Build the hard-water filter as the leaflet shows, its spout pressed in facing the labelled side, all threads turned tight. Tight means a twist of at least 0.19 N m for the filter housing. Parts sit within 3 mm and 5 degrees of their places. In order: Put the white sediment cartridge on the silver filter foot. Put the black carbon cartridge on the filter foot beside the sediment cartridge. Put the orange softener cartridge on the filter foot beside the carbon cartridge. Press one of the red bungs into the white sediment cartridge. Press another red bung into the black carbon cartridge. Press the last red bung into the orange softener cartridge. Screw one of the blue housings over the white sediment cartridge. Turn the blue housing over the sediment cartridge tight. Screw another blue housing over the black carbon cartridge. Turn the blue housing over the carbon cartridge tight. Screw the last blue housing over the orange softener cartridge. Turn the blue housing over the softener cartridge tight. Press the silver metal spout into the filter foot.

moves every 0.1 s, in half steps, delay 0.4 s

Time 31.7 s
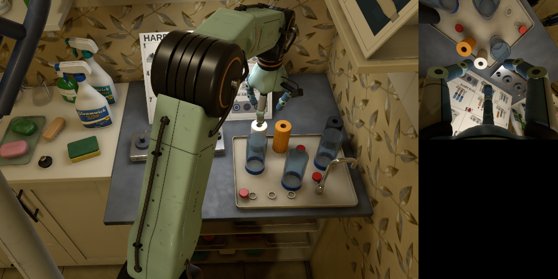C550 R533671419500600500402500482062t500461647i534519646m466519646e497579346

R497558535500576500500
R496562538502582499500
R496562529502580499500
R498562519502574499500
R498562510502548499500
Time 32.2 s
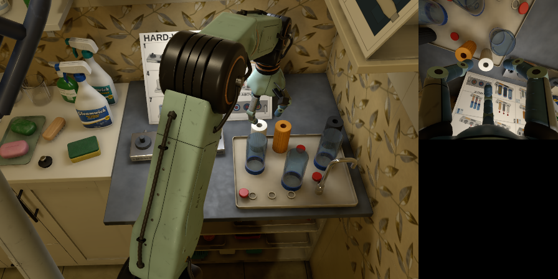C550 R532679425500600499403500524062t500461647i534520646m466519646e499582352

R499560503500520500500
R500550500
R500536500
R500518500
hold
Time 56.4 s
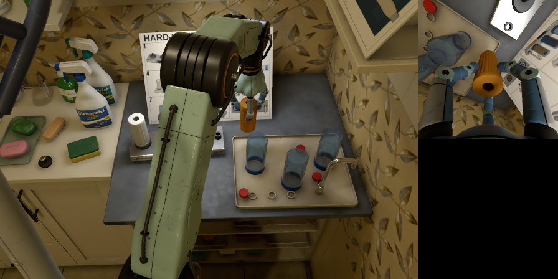C550 R520686434500600500498500600040t500472646i524513646m475515646e497588360

R413516500
R436522502
R461520501
R484510499
hold
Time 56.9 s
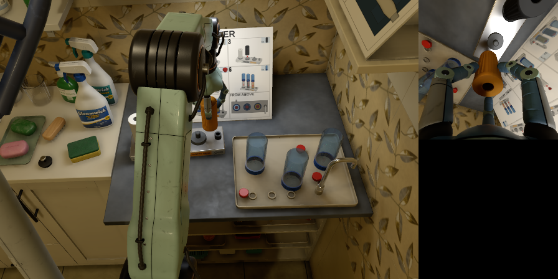C550 R492685434501600500498500600040t500472646i524513646m475515646e486584357

hold
R501500502
hold
R501508502
R501516502i474487487m525484487
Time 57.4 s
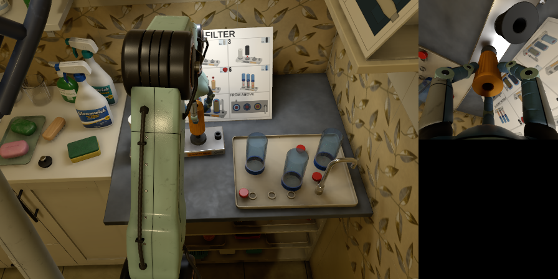C550 R485688434500600500498500600040t500472646i524513646m475515646e482584359

R498520501
R498520501
R500520500
R502518499
R500518500
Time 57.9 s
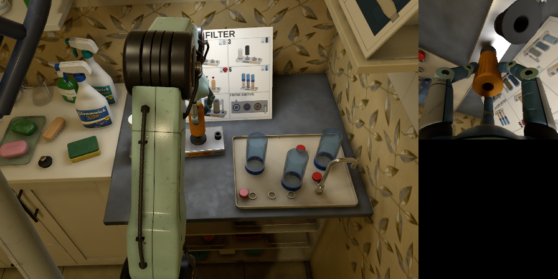C550 R485691435500600500498500600040t500472646i523514646m475515646e482585360

R500516500
R500510500
R500502500502500499500
hold
hold
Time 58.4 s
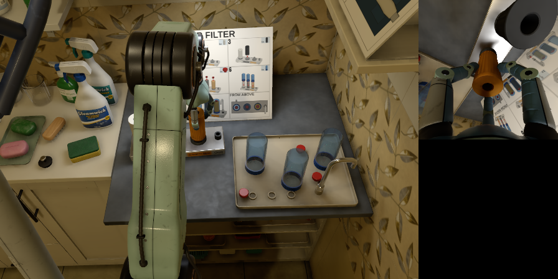C550 R485696435500600499498501600040t500472646i523514646m475515646e483587362

Rt500516494i481490491m520488491
Rt500505499i493496498m507496498
Rt500499500i501500500m499500500
Rt500497500i503502500m497501500
Rt500495500i504503500m496502500
Rt500492500i507505500m493504500
Ri506504500m495503500
Rt500496500m497502500
R500498500i502500500
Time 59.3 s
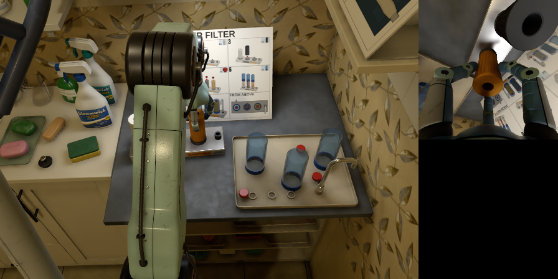C550 R485697435500600500498500600045t500470647i525515646m473516646e483587362

R500488500
R500470500
R502446495
R506430484500498500500
R517440458498494501500
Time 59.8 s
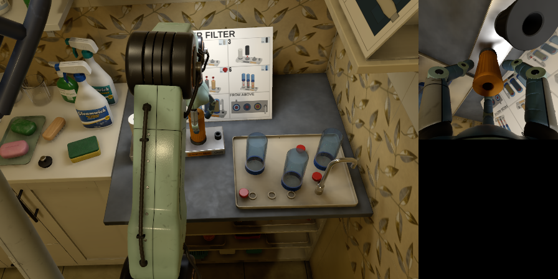C550 R485697435500600500498500600059t500462647i532519646m467519647e483587362

R531462431498490501500
R540486418500490500500
R542508413500492500500
R543524415497494499500
R542532417497496499500
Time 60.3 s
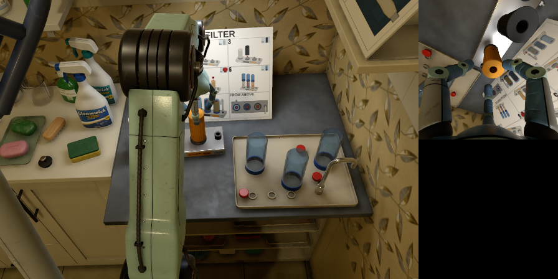C550 R487683430500600500496500600059t500462647i532518646m467519647e483581354

R543538419497496499500
R546542420500494500500
R547550428500490500500
R549556436499488498500
R546562453499484498500
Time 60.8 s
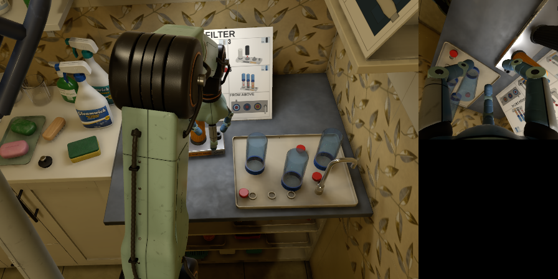C550 R498686407500600500489500599059t500462647i532518646m467519647e485572338

R541560469497480499500
R530550483497482499500
R517534494499486498500
R508516498502492499500
R502504499
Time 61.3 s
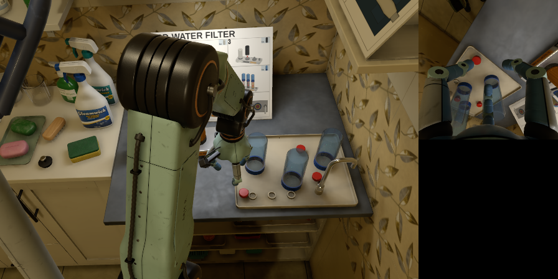C550 R511700389500600501478499598059t500462647i532518646m467519647e490572336

hold
hold
R500512500t500505500i496498500m504498500
R501524497
R501540497t500505500m504498500
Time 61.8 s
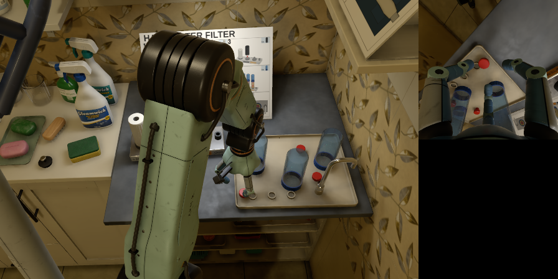C550 R516708387500600500468499595059t500462647i532518646m467519647e494575341

R501548497t500505500i496498500m504497500
R499542498m504497500
R500528500t500505498i494496498m507496498
R500516500t500501500i498499500m502499500
Rt500505499i494497499m506497498
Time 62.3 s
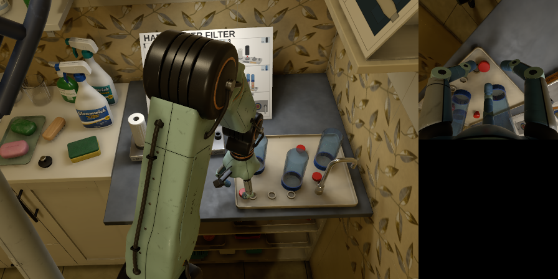C550 R516715386500600500468500595050t500468647i529516646m471517646e497579347

Rt500498501i502501501m499501501
Ri501501501m498501501
Rt500503501i497498501m502499501
Rt500510501i492495501
R500498500t500507500i495497500
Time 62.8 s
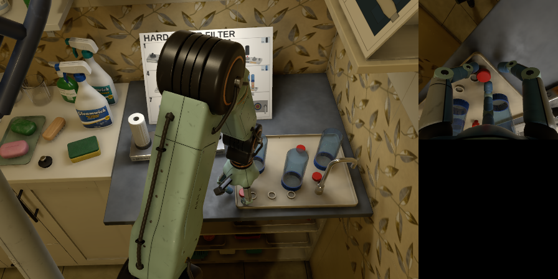C550 R516720386500600500468500595039t500472646i524514646m476514646e498581350

Rt500506500i495497500m504498500
Rt500503498i497499498m504497498
Rt500507497i492496496m509494496
Rt500510495i489494494m513491493
Ri490494495m512490494
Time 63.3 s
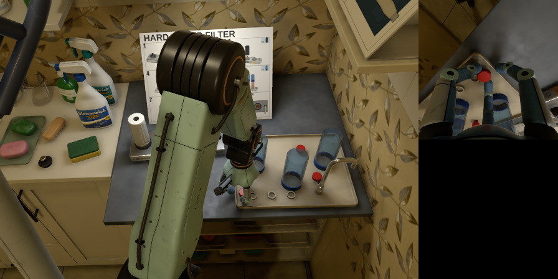C550 R516720386500600500468500595030t500478647i519511647m478513647e498581350

hold
R503500501t500510496m508488495
R503498501i494497497
R502486499i493498497m508487495
R498470501
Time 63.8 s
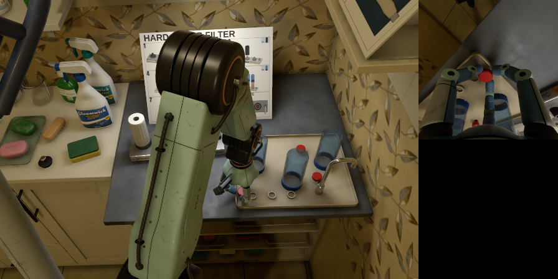C550 R515720386500600500468500595023t500480646i513508644m483514645e498581350

R480452505t500508497i498500499m506488496
R460438513t500507497i501501500m504489496
R442438526i500501500m506489496
R430446539t500509496i498499499m508488495
R424452546t500510496i495496497m510489494
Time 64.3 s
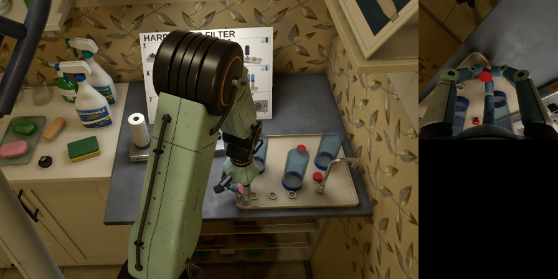C550 R516717386500600501468499595021t500480646i511507643m482513646e497579347

R423454548m511488494
R422454549
R422456549
R424456550i497498499
R424456550
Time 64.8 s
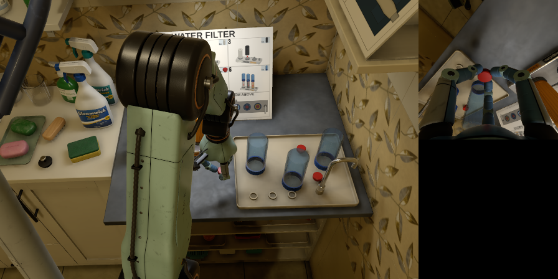C550 R497700395500600500468500595021t500480646i510506643m480512646e485572339

R423456548
R422456549
R422462549
R421468552
R417478554i496499498
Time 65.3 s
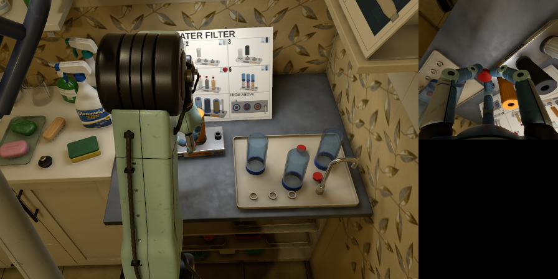C550 R478689408500600500468500595021t500479646i510506643m480512646e480572339

R416488552
R422502549
R432514544
R451518533
R469516519t500509496i499500499m509490495
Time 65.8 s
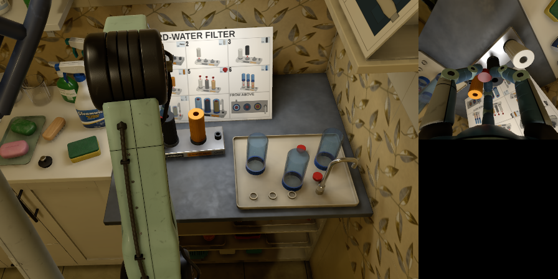C550 R453678423500600500468500595021t500479646i509506643m480512646e471578349

R486510509t500508497i501501500m508491496
Rt500507497
hold
Rt500508496i499498499
hold
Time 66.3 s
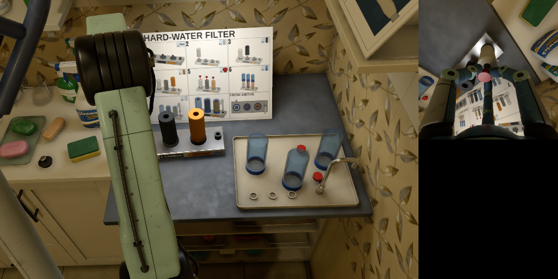C550 R439682432500600500468500595021t500479646i510507643m480512646e465584358

R499506498500500496500m509491495
R498512496501500493500
R498516496499500494500
R499516498m509490495
R500514500t500509497i498500499m509489495
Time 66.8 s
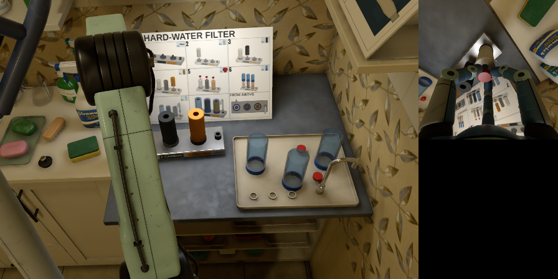C550 R439682432500600500468500595022t500479646i510507643m479512646e465584357

R500512500
Ri497499499m510489494
hold
hold
Rt500505498i499499499m505494497
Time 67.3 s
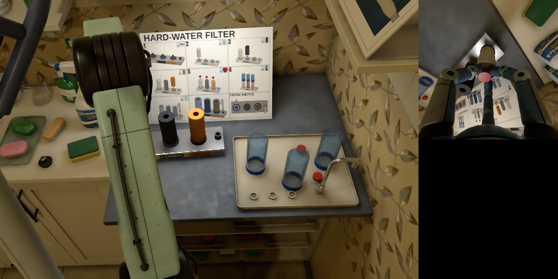C550 R439686432504600500468501595022t500479646i510506642m480512646e464585359

Rt500501500i501500500m500500501
Rt500498500i502501500m498501500
Rt500496500i504502500m497502500
Rt500489500i511507502m492504500
Rt500489500i513507503m491504500
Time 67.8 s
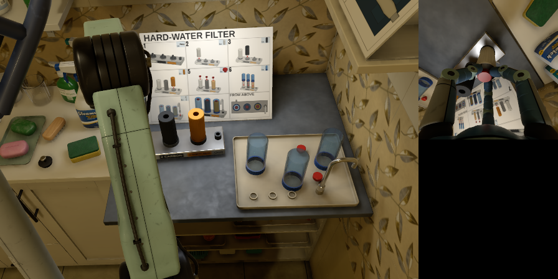C550 R439686432504600500468501595022t500479646i510506643m479512646e464585359

Rt500493500i512507503m496502500
Rt500498500i508504502
hold
Ri503501501
hold
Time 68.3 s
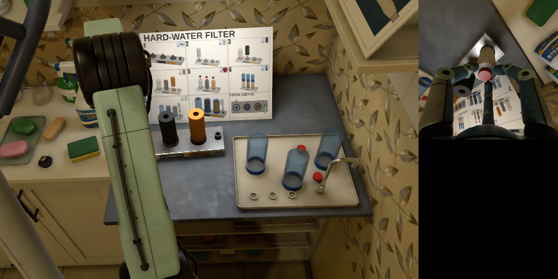C550 R439686432504600500468501595040t500470647i519511644m473516647e464585359

hold
R500484500
R505468502
R535460503500506500500
R568460507500514500500
R594468510501518502500
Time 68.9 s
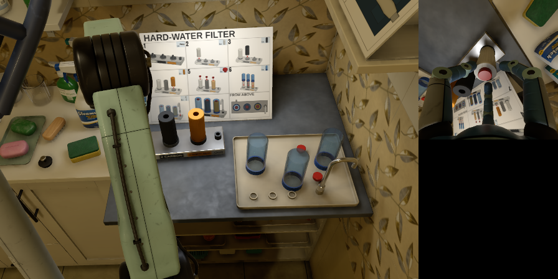C550 R439686432504600500468501595049t500468647i527516647m472516647e464585359

R605480509501520502500
R609490509500520500500
R608498508500520500500
R610508507502520499500
R608516503502520499500
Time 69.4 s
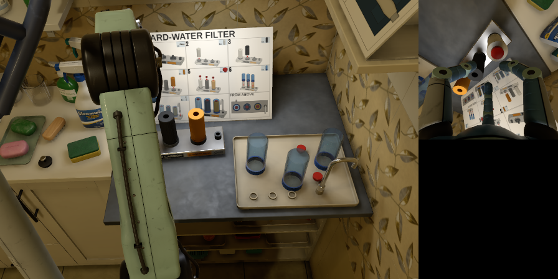C550 R455676433503600500478500598049t500468647i527516647m472516647e472581355

R606520502500520500500
R606524504499520498500
R606528504499518498500
R605530505500518500500
R603530506502520499500
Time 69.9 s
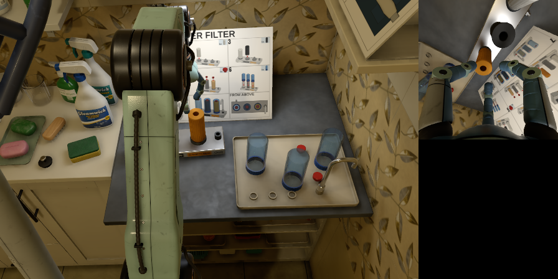C550 R485678435502600500497500600049t500468647i527516647m472516647e483582355

R604530503502520499500
R604532499500520500500
R605536496500520500500
R602540490502520499500
R600542482502520499500
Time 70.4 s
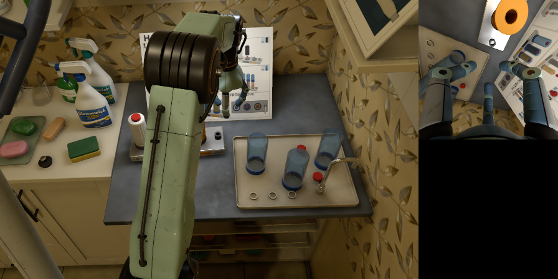C550 R511685436501600500514500599049t500468647i527516647m472516647e492587360

R595542476500520500500
R595546472500520500500
R588546471502518499500
R577544471500516500500
R558536477499514498500
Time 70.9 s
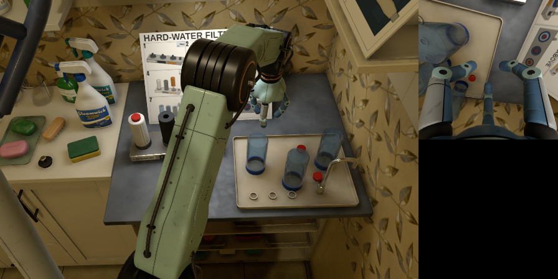C550 R539695434500600500533500595049t500468647i527516647m472516647e506595364

R535524485501510497500
R514512493
hold
hold
hold
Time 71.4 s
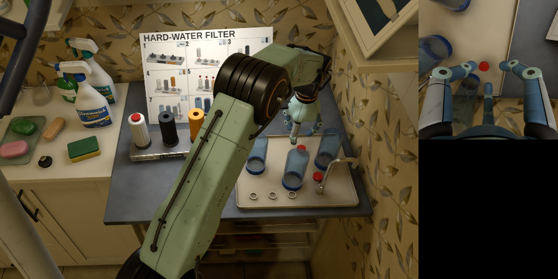C550 R563707427500600500549500587049t500468647i527516647m472516647e519604365

R499510503t500503499i497499499m502498499
R499524503t500506498i493496498m507496498
R502538504t500502499i498499499m502499499
R502548504t500505499i494496498m506497498
R501542502t500499501i500500501m500500501
